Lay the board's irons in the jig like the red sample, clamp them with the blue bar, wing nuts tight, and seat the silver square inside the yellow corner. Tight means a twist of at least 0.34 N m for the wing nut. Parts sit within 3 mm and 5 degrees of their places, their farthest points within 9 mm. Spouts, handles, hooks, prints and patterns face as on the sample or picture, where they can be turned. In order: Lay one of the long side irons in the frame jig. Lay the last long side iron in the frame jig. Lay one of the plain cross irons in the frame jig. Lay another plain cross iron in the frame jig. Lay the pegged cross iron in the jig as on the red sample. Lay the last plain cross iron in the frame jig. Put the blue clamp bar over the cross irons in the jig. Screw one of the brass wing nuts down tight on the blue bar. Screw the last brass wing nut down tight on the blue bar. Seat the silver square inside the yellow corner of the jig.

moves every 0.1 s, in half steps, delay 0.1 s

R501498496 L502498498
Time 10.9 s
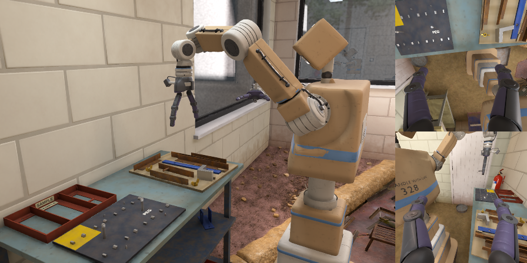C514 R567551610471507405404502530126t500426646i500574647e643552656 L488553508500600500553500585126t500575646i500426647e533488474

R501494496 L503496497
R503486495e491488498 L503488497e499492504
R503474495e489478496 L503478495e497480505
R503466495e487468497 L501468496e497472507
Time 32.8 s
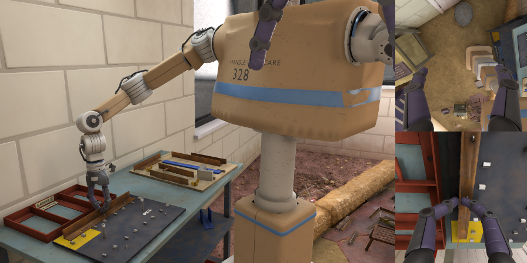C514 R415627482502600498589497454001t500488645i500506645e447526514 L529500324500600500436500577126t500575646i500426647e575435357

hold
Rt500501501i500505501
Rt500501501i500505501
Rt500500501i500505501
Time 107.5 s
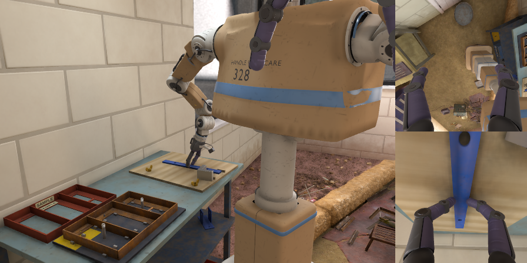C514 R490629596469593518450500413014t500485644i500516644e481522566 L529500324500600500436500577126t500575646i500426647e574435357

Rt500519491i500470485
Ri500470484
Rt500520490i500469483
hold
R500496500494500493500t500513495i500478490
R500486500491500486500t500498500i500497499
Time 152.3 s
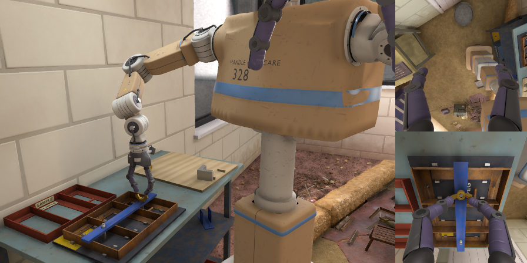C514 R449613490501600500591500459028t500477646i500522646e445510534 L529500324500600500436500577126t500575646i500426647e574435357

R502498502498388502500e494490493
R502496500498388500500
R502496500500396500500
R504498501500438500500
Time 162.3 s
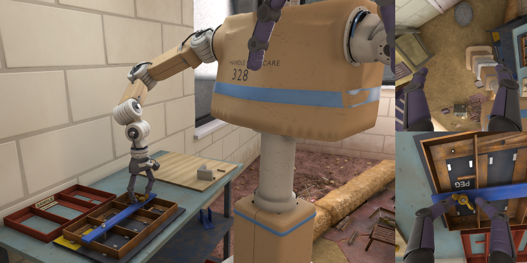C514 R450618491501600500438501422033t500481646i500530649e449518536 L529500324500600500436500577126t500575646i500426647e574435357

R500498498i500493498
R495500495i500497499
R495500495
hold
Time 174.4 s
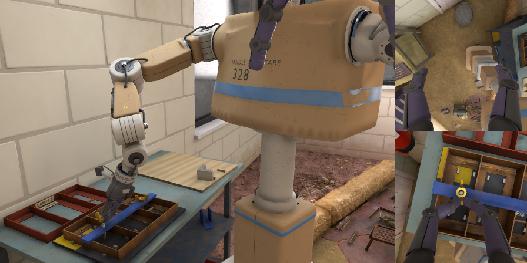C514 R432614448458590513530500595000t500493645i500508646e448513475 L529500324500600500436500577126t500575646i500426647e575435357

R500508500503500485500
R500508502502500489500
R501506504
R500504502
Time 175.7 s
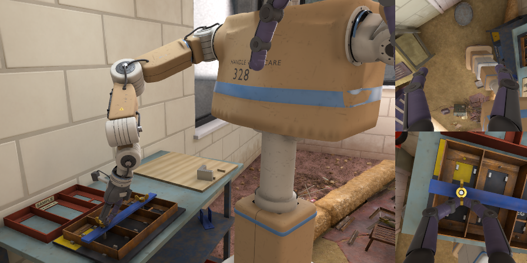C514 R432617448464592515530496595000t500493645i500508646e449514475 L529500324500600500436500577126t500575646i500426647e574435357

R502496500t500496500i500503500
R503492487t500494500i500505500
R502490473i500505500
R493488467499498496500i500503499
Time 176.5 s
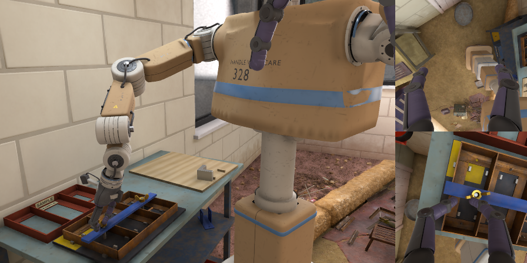C514 R428616440468594513528496596021t500485646i500522648e451513471 L529500324500600500436500577126t500575646i500426647e575435357

R465496526496494493500i500492498
R475498538496494493500i500496499
R490498547497496495500
R502498559497496495500
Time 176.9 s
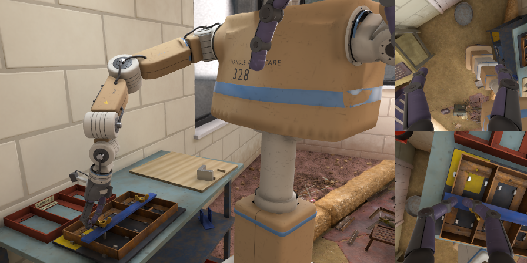C514 R421615444473596509524497597008t500484646i500509644e447511476 L529500324500600500436500577126t500575646i500426647e575435357

R513498569498494492500i500506503
R519500561498494492500i500508504
R525500548498496492500i500510504
R531498528498496492500i500504502
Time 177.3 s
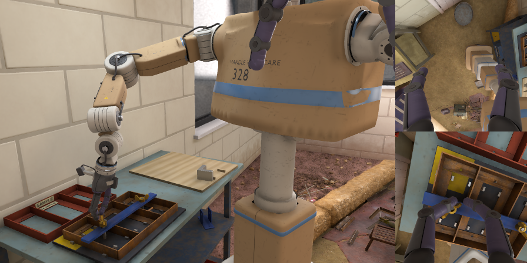C514 R424615456477597507520498598012t500484646i500513646e441509489 L529500324500600500436500577126t500575646i500426647e575435357

R538498514498496492500i500501500
R541498499498496492500t500503499
R538498486498494492500
R531498475500494492500t500505498
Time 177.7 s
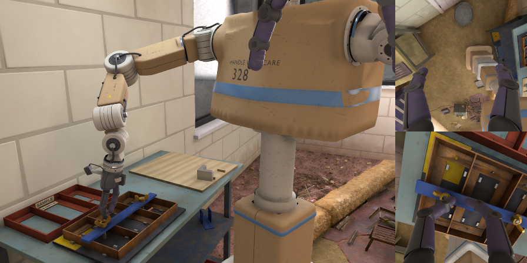C514 R430615457482598504517499598017t500482647i500515647e440508494 L529500324500600500436500577126t500575646i500426647e575435357

R521498463498494492500
R505498446498494492500
R494498436498496492500t500497501
R488496443498496492500t500495501
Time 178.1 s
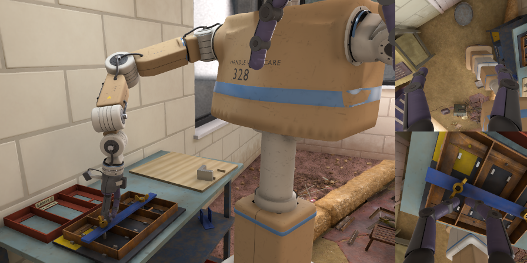C514 R433616448488599503513498599009t500489644i500515646e442509488 L529500325500600500436500577126t500575646i500426647e575435357

R483496461498494492500t500496501
R475498477497494495500t500498501
R465498489497496495500
R462498504496496493500
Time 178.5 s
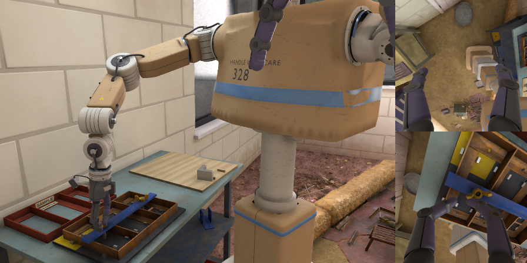C514 R429616440493600502509499600017t500484646i500518647e445510480 L529500324500600500436500577126t500575646i500426647e575435357

R463496516497496495500i500496499
R469498529499496494500
R481500543499494494500i500497500
R494500559499494496500i500501501
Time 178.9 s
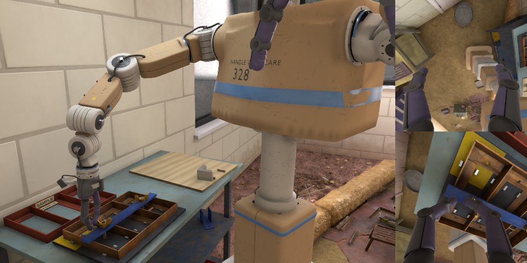C514 R422615443499600500506500600010t500484646i500511645e445510480 L529500324500600500436500577126t500575646i500426647e575435357

R502498567i500504502
R506498546500498500500i500507503
R504498520i500507503
Ri500503501
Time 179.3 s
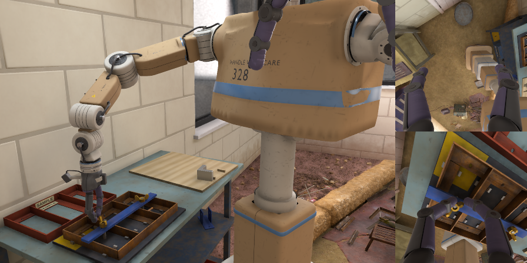C514 R422616453500600499503501600013t500484646i500514647e441509490 L529500325500600500436500577126t500575646i500426647e575435357

Ri500501500
Ri500500499
hold
R507496513500498500500
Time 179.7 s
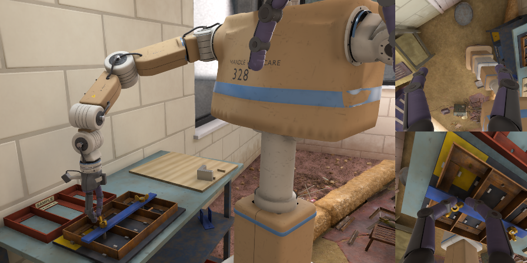C514 R421616453500600500503500600014t500484646i500515647e441509490 L529500324500600500436500577126t500575646i500426647e575435357

R514496528
R523496532500496500500
R532498526500494500500t500501500
R540498514
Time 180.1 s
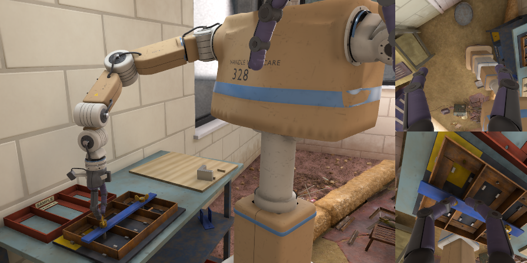C514 R424615458500600500501500600017t500482647i500515646e440508495 L529500324500600500436500577126t500575646i500426647e575435357

R543498499502496500500t500504499
R540498485502494500500
R531498471500494500500t500502499
R521498455500494498500t500499500
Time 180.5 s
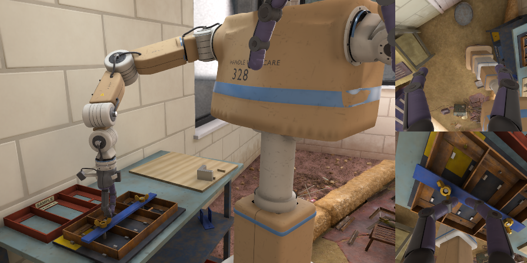C514 R432616457500600500498500600011t500487645i500515646e440507496 L529500324500600500436500577126t500575646i500426647e575435357

R511498438500494498500
R503498436500496500500t500495501
R495498448500496502500t500495502
R486496464500494500500
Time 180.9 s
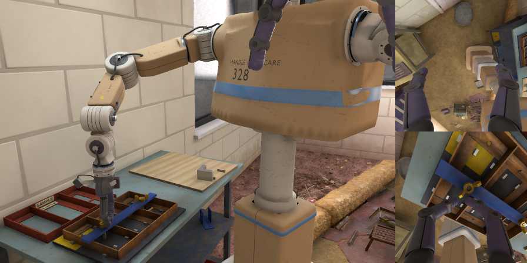C514 R433616445500600500494500600013t500486645i500515646e442509486 L529500324500600500436500577126t500575646i500426647e574435357

R477496476498494500500
R467496489i500497500
R462498502498496500500
R464498514500494500500t500501500i500495499
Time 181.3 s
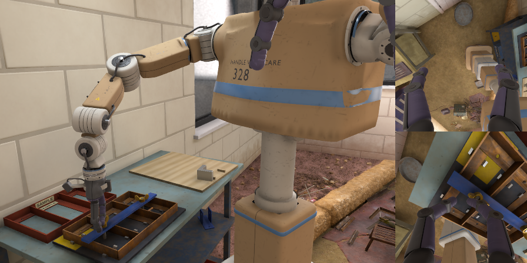C514 R428616440501600500491500600018t500484646i500518648e445510479 L529500324500600500436500577126t500575646i500426647e575435357

R469498529500494502500i500495499
R481500537
R491500537500498502500
R498498531i500505502
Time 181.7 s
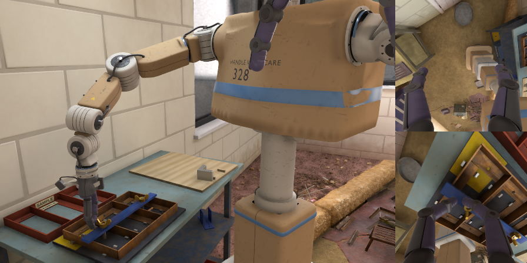C514 R422616445500600500488500599007t500485646i500509645e444510481 L529500324500600500436500577126t500575646i500426647e575435357

R500498531500498500500i500507502
R500498527i500508502
R500498527500498500500i500508502
R504498530i500506502
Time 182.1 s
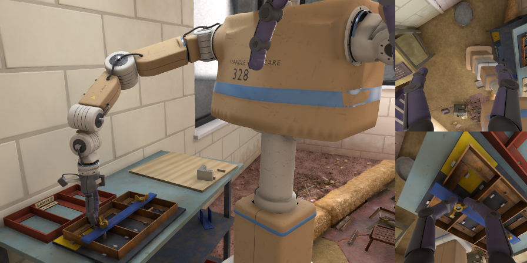C514 R421616451500600500486500599012t500485646i500514646e442509486 L529500324500600500436500577126t500575646i500426647e575435357

R507496533500496500500i500501500
R516496535500494500500i500499500
R529498531500494500500i500498499
R537498521500496500500t500502499
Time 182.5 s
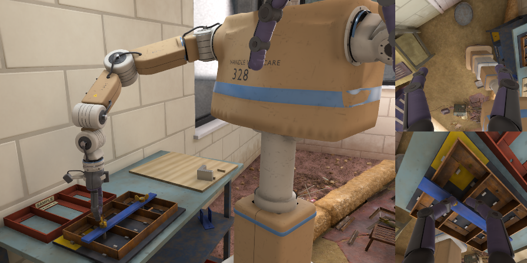C514 R423616457500600500483500599017t500482647i500516647e440507492 L529500324500600500436500577126t500575646i500426647e575435357

R542498507500496500500
R541498491500496498500t500503498
R536498476500494498500
R528498459502494500500t500499500
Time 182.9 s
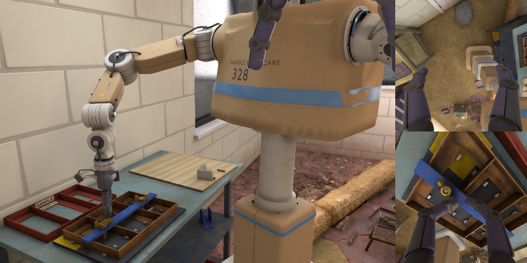C514 R430616457500600499480500598011t500487645i500515646e439507496 L529500325500600500436500577126t500575646i500426647e575435357

R520498442502494500500t500497501
R515498437500496500500t500496502
R505498448498496500500t500495502
R492496463500496500500t500498501
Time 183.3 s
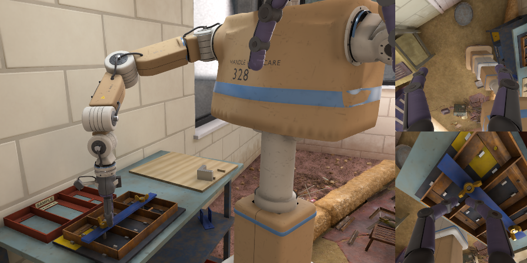C514 R434616446500600500476500597013t500485645i500515646e442508486 L529500324500600500436500577126t500575646i500426647e574435357

R480496472500494500500
R470496482
R462496494498496500500i500496499
R463498508498494502500t500501500
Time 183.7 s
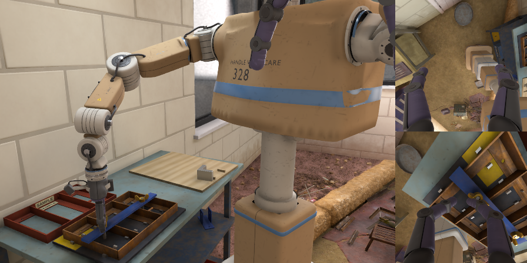C514 R429616441501600500473500596018t500484646i500518647e445510479 L529500324500600500436500577126t500575646i500426647e575435357

R466498522498494502500i500495499
R474498532
R485498534500498500500i500503502
R492498530500498500500i500505502
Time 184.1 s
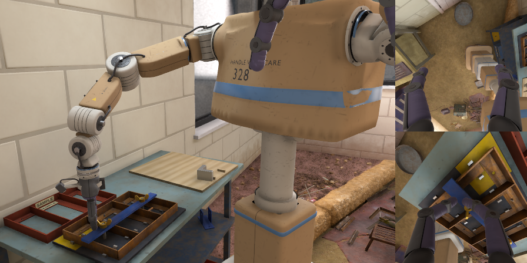C514 R423616444500600500470500595008t500485646i500509645e445510480 L529500324500600500436500577126t500575646i500426647e575435357

R496498528500498502500i500507503
R495498526i500508503
R497498525500498500500i500508502
R498498529i500506501
